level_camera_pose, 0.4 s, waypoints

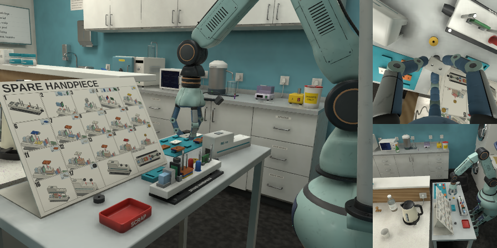R 17 232 906, 0 100 1, -67 0 -74, 31, tips 0 -23 146, 22 12 146, -20 12 146. Base. Camera 327, 1 22 98, 100 -4 0
R504558477500600501433500426031t500500500i500500500m500500500 B500500500

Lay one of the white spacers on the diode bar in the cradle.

R503554452499600500439500421017t500503499i494498498m506498498
